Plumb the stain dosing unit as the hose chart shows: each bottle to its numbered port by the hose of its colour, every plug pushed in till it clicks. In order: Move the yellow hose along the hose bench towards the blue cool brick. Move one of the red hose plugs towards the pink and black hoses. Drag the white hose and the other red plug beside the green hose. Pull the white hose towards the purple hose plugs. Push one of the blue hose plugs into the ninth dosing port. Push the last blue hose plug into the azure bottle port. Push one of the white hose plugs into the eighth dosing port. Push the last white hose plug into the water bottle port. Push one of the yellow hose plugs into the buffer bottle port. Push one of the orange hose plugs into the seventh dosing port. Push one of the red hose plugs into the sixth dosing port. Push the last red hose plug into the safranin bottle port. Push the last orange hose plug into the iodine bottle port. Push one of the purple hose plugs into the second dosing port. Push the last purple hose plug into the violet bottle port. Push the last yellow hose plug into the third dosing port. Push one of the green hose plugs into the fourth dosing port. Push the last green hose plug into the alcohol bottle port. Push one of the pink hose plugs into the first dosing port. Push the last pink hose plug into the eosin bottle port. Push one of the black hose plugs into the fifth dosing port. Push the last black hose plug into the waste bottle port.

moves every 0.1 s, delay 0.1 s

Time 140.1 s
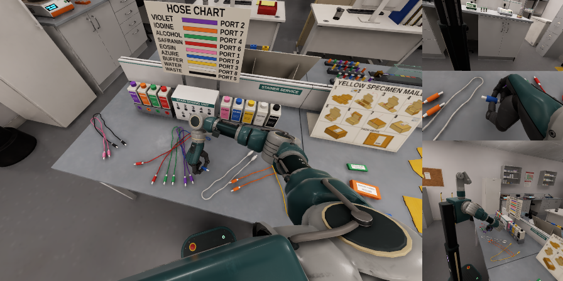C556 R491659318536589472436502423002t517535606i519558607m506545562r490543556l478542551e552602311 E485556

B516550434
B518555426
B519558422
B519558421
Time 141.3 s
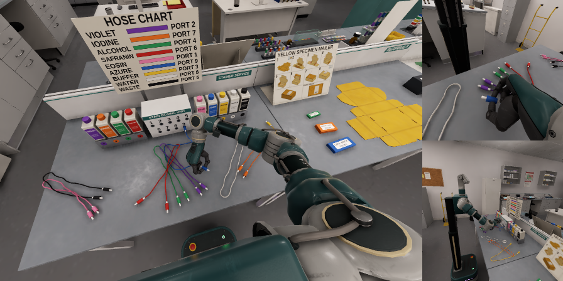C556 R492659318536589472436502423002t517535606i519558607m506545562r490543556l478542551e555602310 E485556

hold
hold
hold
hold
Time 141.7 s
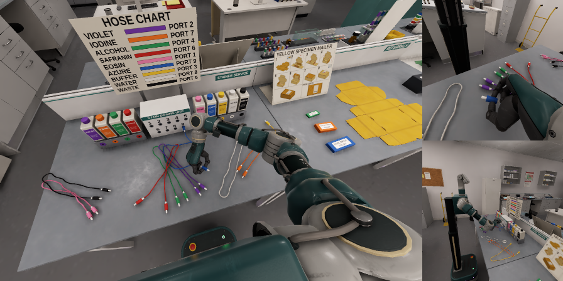C556 R491659318536589472436502423002t517535606i519558607m506545562r490543556l478542551e553602310 E485556

hold
R501499500500502500500
R503494506500511500500
R504489513500522500500
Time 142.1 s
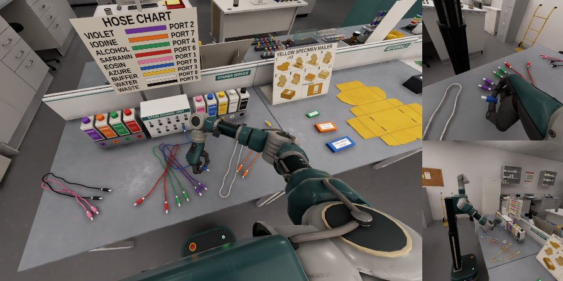C556 R492659318535589471434502425002t517535606i519558607m506545562r490543556l478542551e554602310 E485556

R505486517500529500500
R505487517500531500500
R505490516500532500500
R505493515500532501500
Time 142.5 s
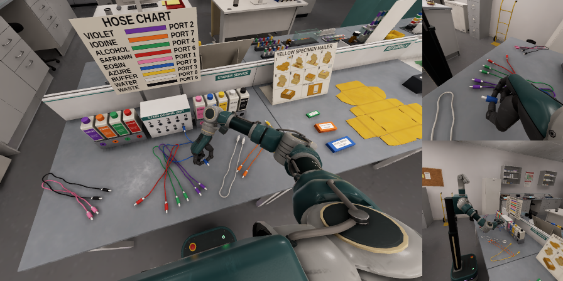C556 R493654325522589460410502456002t517535606i519558607m506545562r490543556l478542551e563601307 E485556

R505496514500532501500t500508496
R505497514500532500500t500507496e529497485
R505499513500532500500e529496484
R505499513500532501500t501509496i501492496
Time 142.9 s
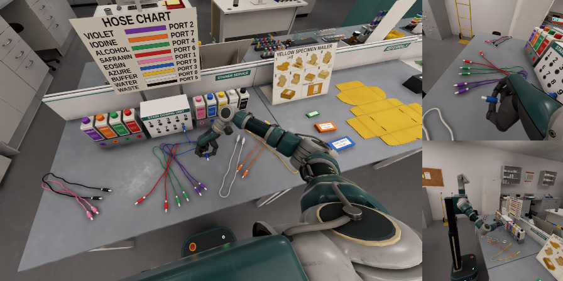C556 R495653331502589454400502500002t516535606i519558607m506545562r490543556l478542551e575601302 E485556

R505500512500532501500t501510495i501490495
R505499512500532501500i501491496
R504500511500532500500t501508497i501493497
R504499511500532500500t501507497i501494497
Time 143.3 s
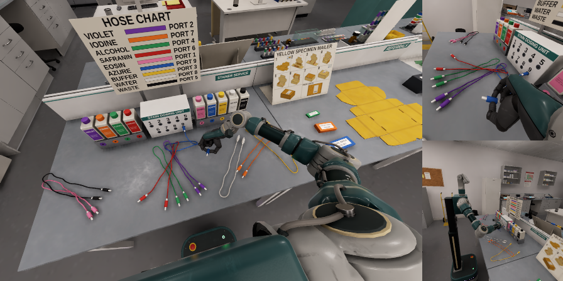C556 R496653337481589458410501544002t516535606i518558607m506545562r490543556l478542551e585599294 E485556

R504500511500532500500
R504500512500532501500
R504499512500532501500t502508496i502493496
R504499511500532501500
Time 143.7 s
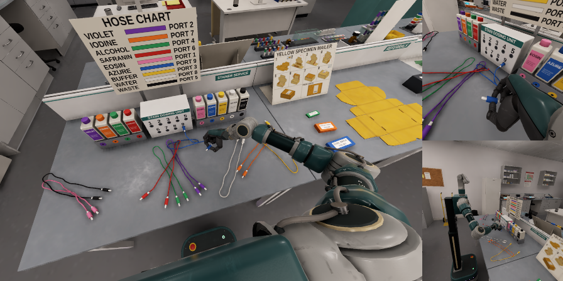C556 R497653343464589470438501578002t516535606i518558608m506545562r490543556l478542551e593598288 E485556

R503499511500532500500t502510495i502491495
R503500511500532500500t502511494i501490494
R503499512501532500500t502513493i501488493
R504500512501533500500t502514492i502487492
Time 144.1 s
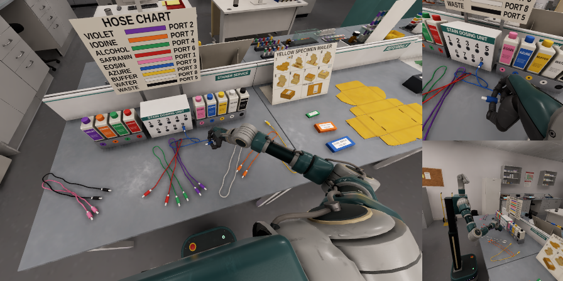C556 R499653348454588488478501597001t516535606i519558607m506545562r490543556l478542551e593603281 E485556

R504500512500533500500t502516491i503486491
R503500512500533500500
R503500512500533499500e465529489
R503501512500533499500e462526493
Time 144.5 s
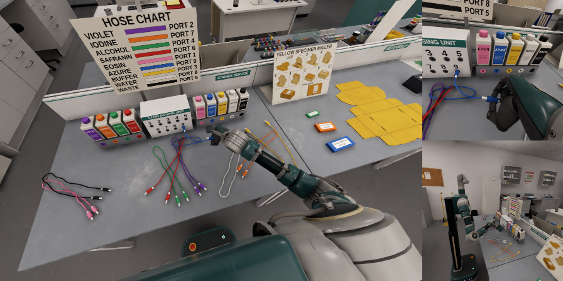C556 R501652355453588510523501597001t516535605i519558607m506545562r490543556l478542551e584616273 E485556

R503501512500533499500e459524497
R502502513500533500500e455521500
R502503514500533500500
R502505515500532499500
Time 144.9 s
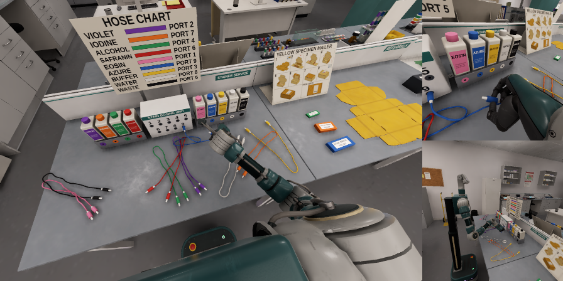C556 R503653361462588530563501577001t516535605i519558607m506545562r490543556l478542551e568625272 E485556

R502508516500532499500
R502511519499532499500e452502517
R500515521499531499500e460494527
R500518524500528499500e464489531
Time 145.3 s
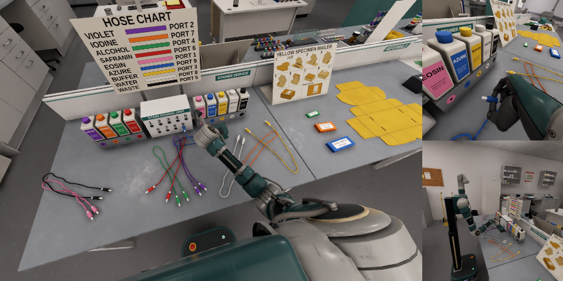C556 R505657369479588543591501542001t516535605i519558607m506545562r490543556l478542551e549629275 E485556

R498520523500518499500t503514492i502487493e471490525
R496520520500508500500
R496512511t504515491i503486492
R498504504
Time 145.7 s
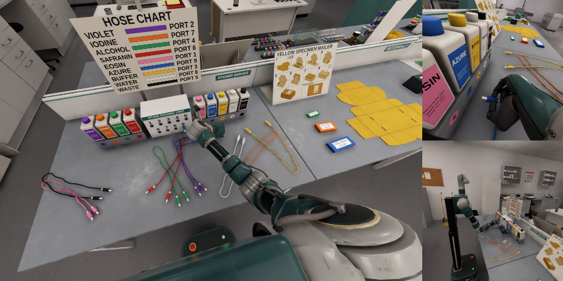C556 R505665378490588546598500521001t516535605i519558607m506545562r490543556l478542551e537625285 E485556

Rt503514492i503487493
Rt502509495i502492496
Rt501506497i501494498
hold
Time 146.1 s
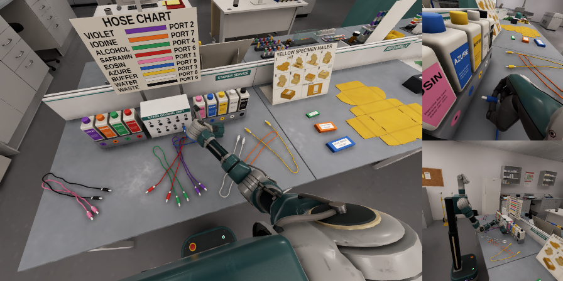C556 R505665379490588546598500522001t517535605i519558607m506545562r490543556l478542551e536625286 E485556

Rt501507497i501494497
hold
hold
hold
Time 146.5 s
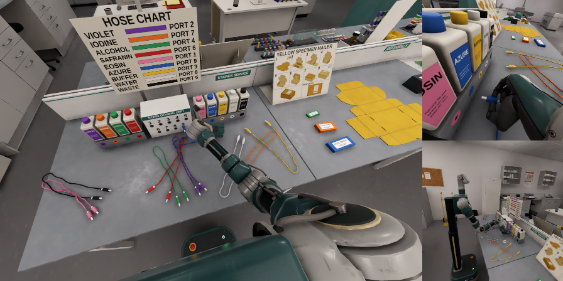C556 R505665379490588546598500522002t517535606i519558608m506545562r490543556l478542551e536625285 E485556

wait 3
R499499504500503500500
R499499509500506500500
R498498512501508500500
R498499511500507499500
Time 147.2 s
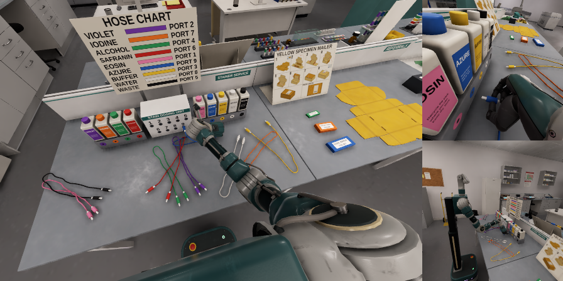C556 R504665381491588547598500518002t517535606i519558608m506545562r490543556l478542551e534624287 E485556

R498498509
R498499507500502500500
R498499506
R497499506
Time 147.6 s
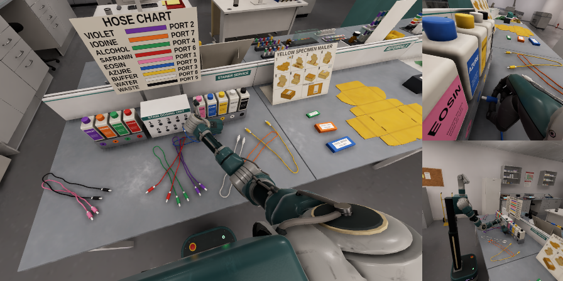C556 R504665385495588547599500511002t517535606i519558608m506545562r490543556l478542551e529621291 E485556

R497499505
R498499504
Rt502508496i502491495
Rt503510495i502490494
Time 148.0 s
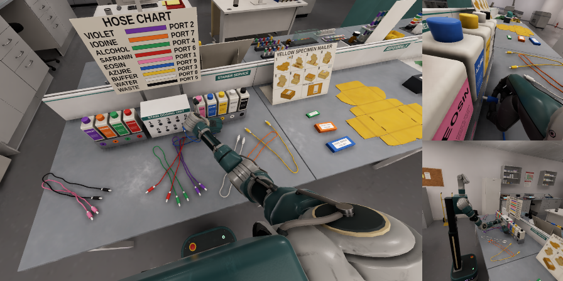C556 R504665387495588547599500511001t516535605i519558608m506545562r490543556l478542551e527619293 E485556

Rt503511495i502488494
Rt504513494i502487493
Rt504514493i502486492
Rt504515492i503486491
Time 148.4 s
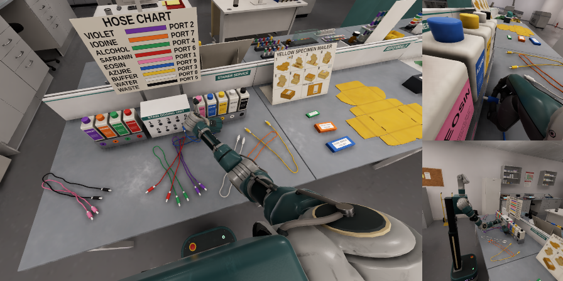C556 R504665387495588547599500511001t515535605i519558607m506545562r490543556l478542551e527619293 E485556

hold
hold
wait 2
R501498494
R503498486
